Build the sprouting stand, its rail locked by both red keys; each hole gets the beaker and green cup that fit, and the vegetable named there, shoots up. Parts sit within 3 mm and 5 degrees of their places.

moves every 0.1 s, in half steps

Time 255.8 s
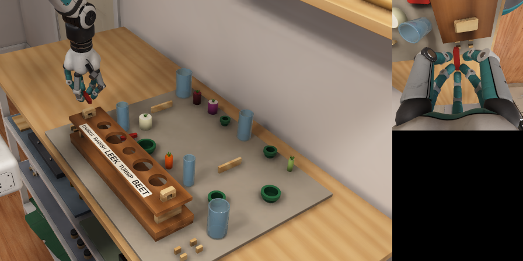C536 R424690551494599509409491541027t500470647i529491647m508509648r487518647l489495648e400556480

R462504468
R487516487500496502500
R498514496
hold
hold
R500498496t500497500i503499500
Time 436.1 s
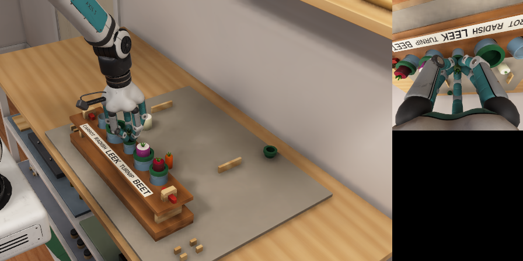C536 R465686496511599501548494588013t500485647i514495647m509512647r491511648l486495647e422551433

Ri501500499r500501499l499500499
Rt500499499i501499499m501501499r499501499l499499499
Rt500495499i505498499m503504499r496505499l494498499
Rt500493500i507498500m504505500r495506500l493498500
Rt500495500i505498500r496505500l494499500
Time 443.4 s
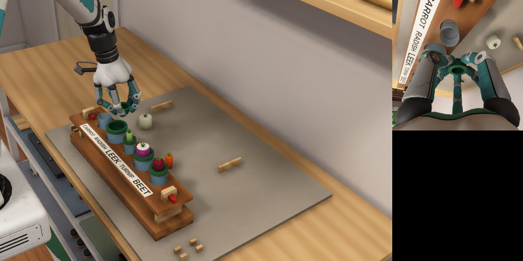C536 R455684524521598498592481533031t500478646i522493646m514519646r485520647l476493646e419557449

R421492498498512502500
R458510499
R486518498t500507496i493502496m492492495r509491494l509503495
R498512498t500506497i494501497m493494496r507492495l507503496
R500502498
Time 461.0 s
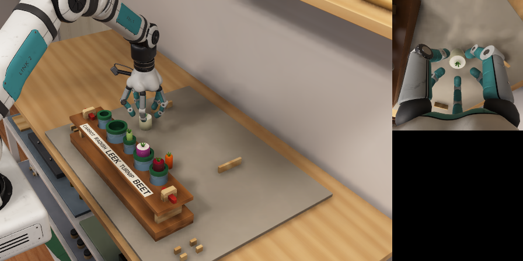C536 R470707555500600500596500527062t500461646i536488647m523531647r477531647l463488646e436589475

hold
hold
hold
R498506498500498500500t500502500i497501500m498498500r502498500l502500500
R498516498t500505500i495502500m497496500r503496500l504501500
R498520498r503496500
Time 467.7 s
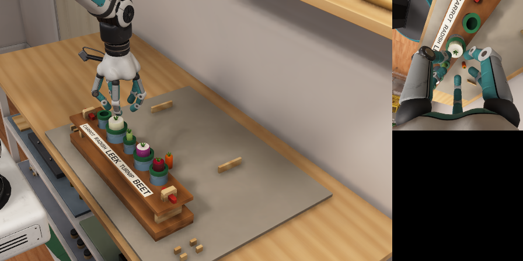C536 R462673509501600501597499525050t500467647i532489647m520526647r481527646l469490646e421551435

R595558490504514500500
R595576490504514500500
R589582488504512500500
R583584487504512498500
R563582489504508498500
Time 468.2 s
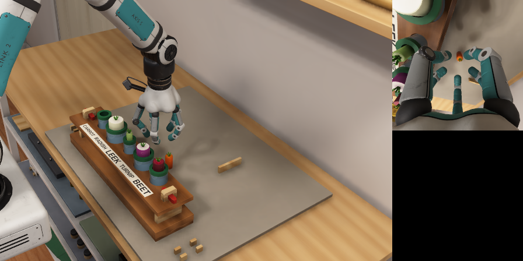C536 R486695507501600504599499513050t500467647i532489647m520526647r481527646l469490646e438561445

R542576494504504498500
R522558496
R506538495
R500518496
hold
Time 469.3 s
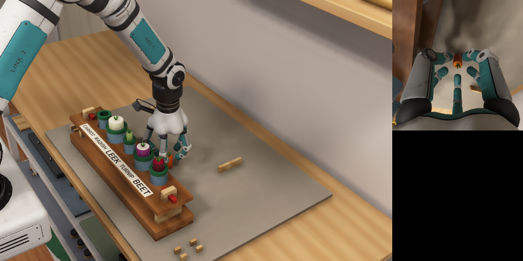C536 R490709507501600505599498513042t500471647i527491647m517523647r482524646l472491646e446570452

R500518498t500505500i494502500m497496500r503497500l505501500
R500514498500500500500t500505500i494502499m497495499r503497500
R500510498t500505500i494502499m497495499r503496500l505502500
Rt500505500i494502500m497495500l505502500
R498502496t500505500m497496500r503496500
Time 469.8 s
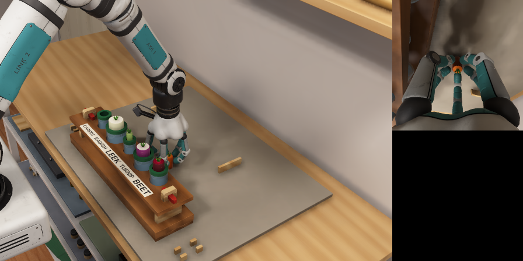C536 R490713507501600505599498512028t500479647i519494647m512517646r486519647l478493647e447572454

Rt500505500i495501500m497496500r503496500l505502500
Rt500505500i494502500m497496500r503496500l505502500
Rt500505500i494502500m497496500r503496500l505502500
Rt500501500i499500500m499500500r503496500l501500500
R500496498t500502499i496501498m498497498r502497499l504501498
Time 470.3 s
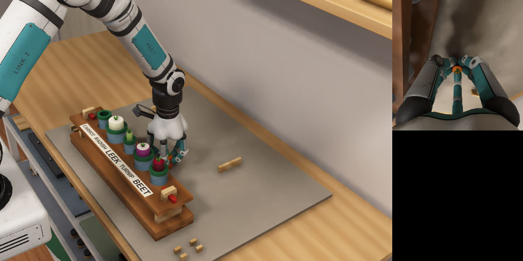C536 R490713507501600505599498512019t500484647i514495648m510514648r489516647l482495648e447572454

R500484498t500506496i491503494m495493495r505494495l509503495
R496464498t500509495i487505492m492489493r507490493l513504493
R480434504t500509495i486505492m492489493r507490493l514504493
R463412512l513504493
R440406521i487504493
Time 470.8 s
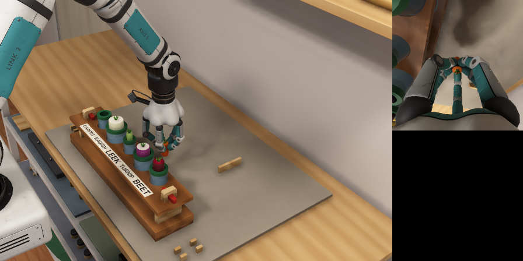C536 R486700509502600505599498512017t500485646i513496647m509513646r489515646l483495647e441564449

R422410526
R413416529
R411416532
R413418529
R413420529
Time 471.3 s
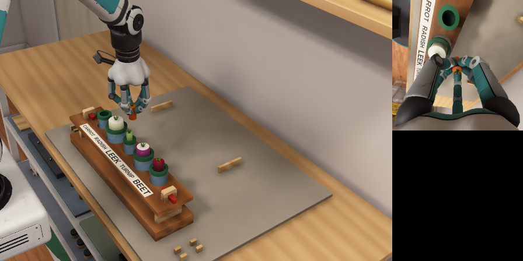C536 R463676517502600505599497512017t500485646i513496647m509513646r489515646l483495647e424554440

R409434532
R413460531
R442514520
R475558507
R496560500
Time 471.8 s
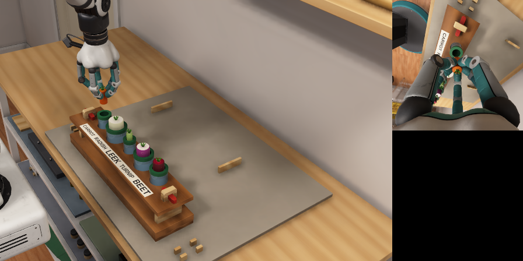C536 R445674524502600504599498512017t500485646i513496647m509513646r489515646l483495647e417553441

R502536498
R502514496
hold
hold
hold
hold
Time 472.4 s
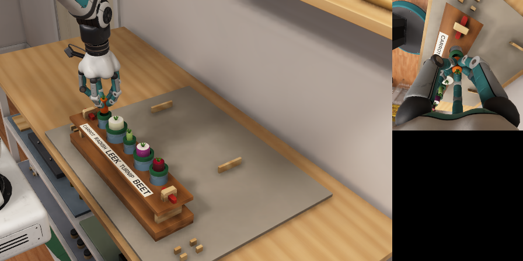C536 R445679524501600505599498512017t500485646i513496647m509513646r489515646l483495647e418554444

R498502498
R498508496502500500500
R498510496
R500508496
R500508498
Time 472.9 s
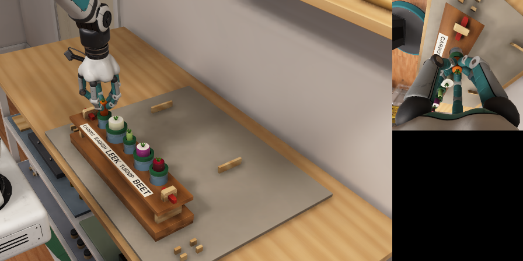C536 R445681524501600505599498512017t500485646i513496647m509513646r489515646l483495647e419555444

R500508498
R498508496
R498508496
R500508496
R500508498
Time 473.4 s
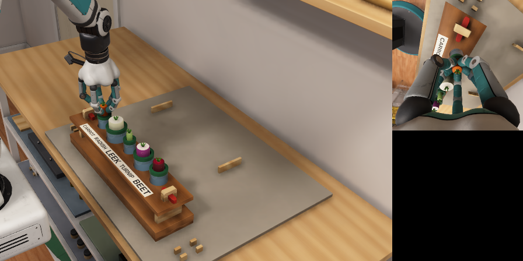C536 R444684524501600505599498512017t500485646i513496647m509513646r489515646l483495647e419555446

R500508498
R500508498
R500506496
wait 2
Rt500507497i489503494m494491495r506491495l511503494
R498498496t500503499i495501498m498496498r503496498l505501498
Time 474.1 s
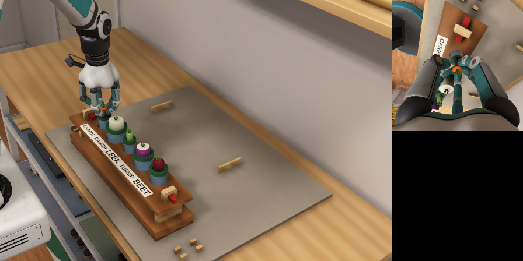C536 R444686524501600506599498512017t500485646i513496647m509513646r489515646l483495647e419556447

Rt500499500i501500500m500501500r500501500l499500500
hold
Rm500501500r499501500l499500500
Rt500499500i501500500
Rt500498500i502499500m501502500r498502500l498499500
Rt500493499i507497499m504505499r496505499l494498499
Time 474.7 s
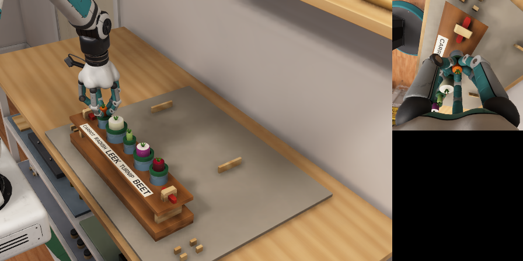C536 R444686524501600505599498512021t500482647i516495647m510515647r488517647l481494647e419556447

Rt500493499i508497499m505506499
Rt500495500m503504500r497503500l496498500
Ri503499501r499501501l499499501
R500490498t500496501i504499501m502503501r498502501l498499501
R500478498t500493500i507498500m504505500r497505500l495498500
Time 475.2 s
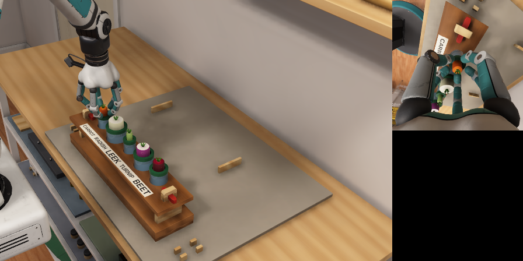C536 R444685524501600505599498512034t500475646i523492647m514520647r485521647l476492647e419556447

R500458498t500490500i509497500m506508500r495508500l491497500
R500442496t500489500i511497500m507509500r493509500l489496500
R497430494t500489500i512496500m507510500r493510500l488496500
R493424493t500489500i512496500m507510500r493510500l488496500
R485424488t500489500i512496500m507510500r493510500l488496500
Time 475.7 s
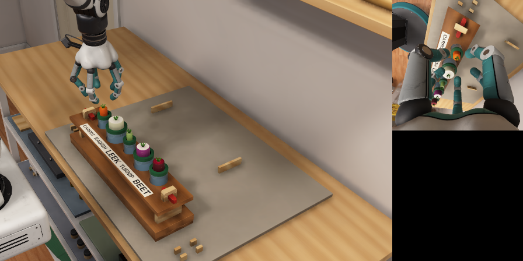C536 R444670523502600506599498512064t500460647i538488647m523532647r476533647l462488647e416551438

R480428482t500488500i512496500m507510500r493510500l488496500
R478438482t500488500i512496500m507510500r493510500l488496500
R480450484t500488500i512496500m507510500r492510500l489496500
R487466487t500489500i512496500m507510500r492510500l489496500
R491478493500500502500t500489500i511496500m507510500r492510500l489496500
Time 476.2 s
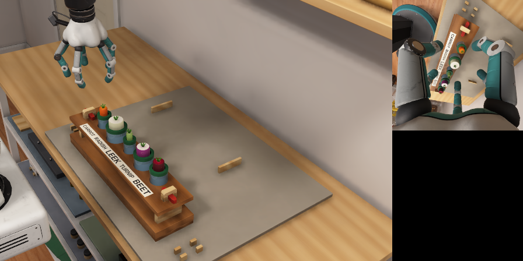C536 R439655519502600506599498512099t500442647i555482647m533546647r466547647l446482647e412547428

R496490496t500489500i511496500m508510500r493510500l488497500
R500496496t500488500i511496500m508510500r493510500l488497500
Rt500488500i512496500m507510500r493510500l488497500
Rt500488500i512497500m507510500r493510500l488496500
Rt500487499i512497499m507510499r493510499l489496499
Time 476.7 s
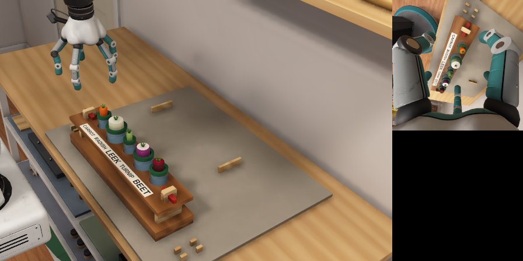C536 R438653519501600506599499512135t500424647i571477647m544561647r455562647l429477647e412547427

Rt500489499i511497499m507510499r493509499l489496499
Rt500492500i511496499m507509499r494508499l489496499
Rt500495501
Rt500496500m502503500r498503500
hold
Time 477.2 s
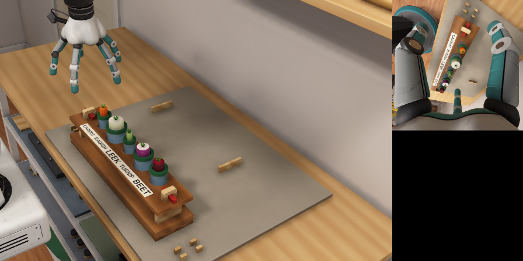C536 R438653519501600506599499512158t500411647i586472646m553573646r447573646l414472646e412547427

R500496498t500502500i498501501m498498501r502498501l502501501
R503486494t500507500i494502500m496495500r504495500l505502500
R509476487500498500500t500506500r504495500l505502500
R528488461500492500500t500504500m497496500r503496500l504501500
R551512432498486498500t500502500i496501500m497496500r503496500l504501500
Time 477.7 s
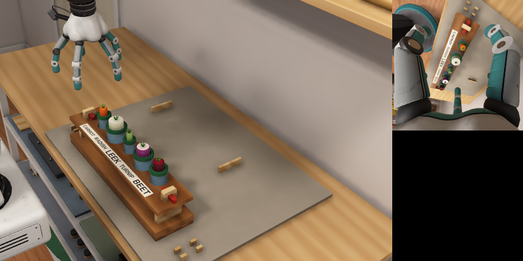C536 R441651516501600506599499515151t500417647i580474646m549568646r451568646l419474647e412546423

R567530414498482498500t500502500i495502500m497496500r503496500l505501500
R573538410498478498500t500502500i495502500m497496500r503496500
R572542406498476498500t500503500i495502500m497496500r503496500l504501500
R572542406496474498500t500503500i495502500m497496500r503496500l504502500
R572542406496474498500t500503500i495501500m497496500r503496500l504502500
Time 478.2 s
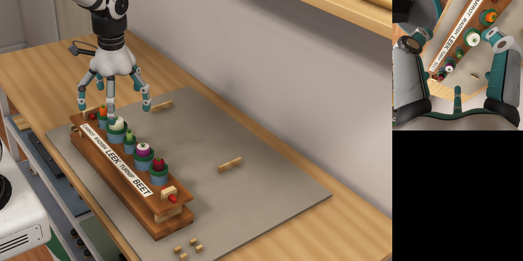C536 R461661491500600504594498535138t500421647i573476646m545562647r455562647l426476647e413545416

R574542406496474498500t500503500i495501500m497496500r503496500l504502500
R574542406496472498500t500504500i495501500m497496500r503496500l504501500
R574542406496472498500t500504500i495502500m497496500r503496500l504501500
R575542408498476498500t500504500i495502500m497496500r503496500l504501500
R573542408498478498500t500504500i495502500m497496500r503496500l504501500
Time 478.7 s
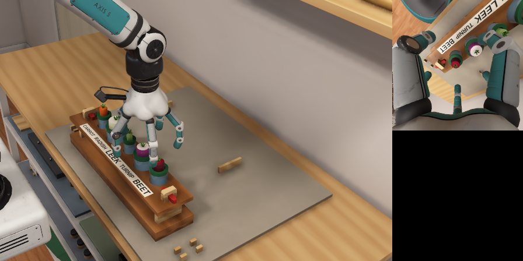C536 R481673466500600502582499558125t500426647i566479646m540556646r459556646l431478647e420546416

R564542419496482498500t500504500i495502500m497496500r503496500l505501500
R551542434496488498500t500504500i495502500m497496500r503496500l505502500
R532538460498492498500t500504500i495502500m497496500r503496500l505502500
R514530482t500504500i495502500m497496500r503496500l505502500
R503518494t500504500i495501500m497496500r503496500l505502500
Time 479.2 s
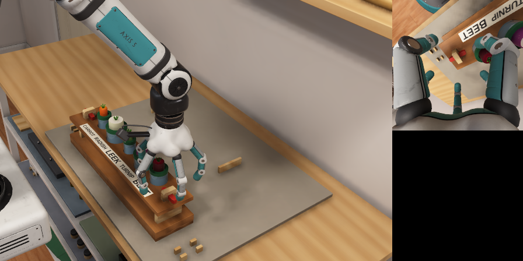C536 R493684452500600500575500566112t500432647i559481646m536550646r463550646l438480647e430549418

Rt500504500i495501500m497496500r503496500l505501500
Rt500505500i495501500m497496500r503496500l505501500
Rt500505500i495502500m497496500r503496500l505501500
Rt500504500i495502500m497496500r503496500l505502500
Rt500504500i495502500m497496500r503496500l505502500
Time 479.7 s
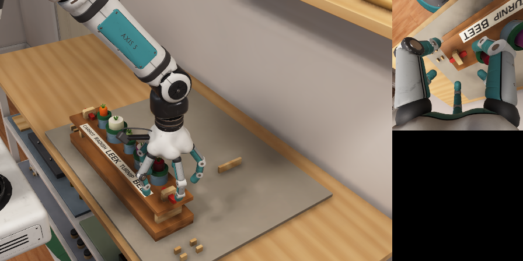C536 R493685452500600500575500566099t500439647i552483646m532545646r467545646l445482647e431549418

Rt500505500i495502500m497496500r503496500l505502500
Rt500505500i495501500m497496500r503496500l505502500
Rt500505500i495501500m497496500r503496500l505502500
Rt500505500i495501500m497496500r503496500l505502500
Rt500505500i496502500m497496500r503496500l505502500
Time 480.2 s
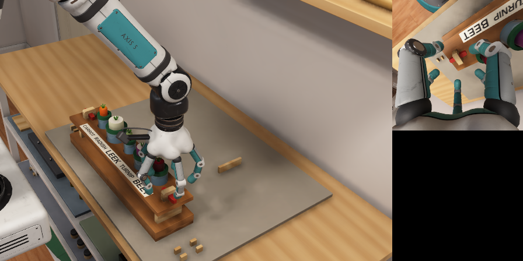C536 R493685452500600500575500566085t500446647i546485646m529539647r471540646l452484647e431549418

Rt500505500i496502500m497496500r503496500l505501500
Rt500505500i496502500m497496500r503496500l505501500
Rt500505500i495501500m497496500r503496500l505501500
Rt500505500i495501500m497496500r503496500l505502500
Rt500505500i496501500m497496500r503496500l505502500
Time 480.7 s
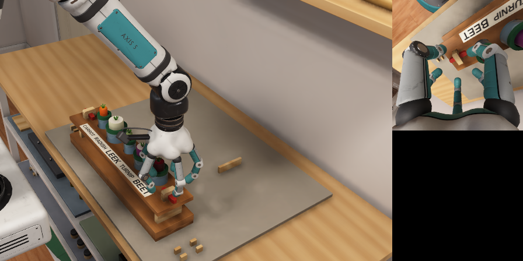C536 R493685452500600500575500566071t500453647i539487646m524534647r475534646l458486647e431549418

Rt500505500i496502500m497496500r503496500l505502500
Rt500505500i496502500m497496500r503496500l505502500
Rt500505500i496502500m497496500r503496500l505502500
Rt500505500i496501500m497496500r503496500l505502500
Rt500505500i496501500m497496500r503496500l505501500
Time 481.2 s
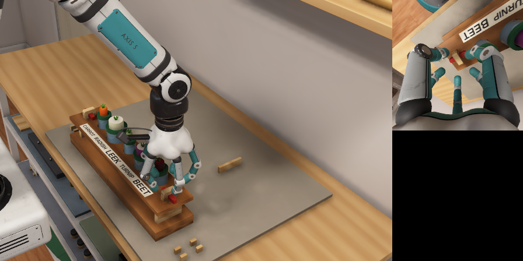C536 R493685452500600500575500566057t500461647i534489646m520528647r479528646l465489647e431549418

Rt500505500i496501500m497496500r503496500l505501500
Rt500505500i496501500m497496500r503496500l505501500
Rt500505500i496501500m497496500r503496500l505502500
Rt500505500i496501500m497496500r503496500l505502500
Rt500505500i496501500m497496500r503496500l505502500
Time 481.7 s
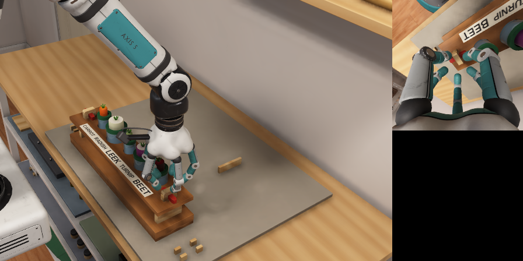C536 R493685452500600500575500566043t500468647i528491646m516523647r483523647l472491647e431549418

Rt500505500i496501500m497496500r503496500l505502500
Rt500505500i496501500m497496500r503496500l505502500
Rt500505500i496502500m497496500r503496500l505502500
Rt500505500i495502500m497496500r503496500l505502500
Rt500505500i495502500m497496500r503496500l505502500
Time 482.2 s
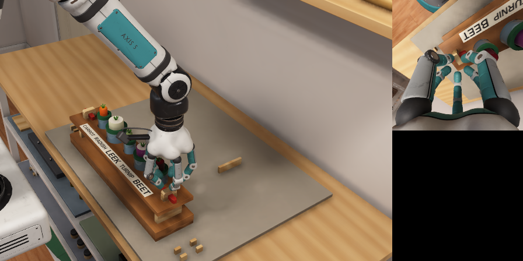C536 R493685452500600500575500566029t500476647i523493647m512517647r487517647l479493647e431549418

Rt500505500i495501500m497496500r503496500l506502500
Rt500505500i495501500m497495500r503496500l506502500
R500500498t500505500i495501500m497495500r503495500l506502500
R500504498t500505500i495502500m497495500r503495500l506502500
R500506498t500505500i495502500m496495500r503495500l506502500
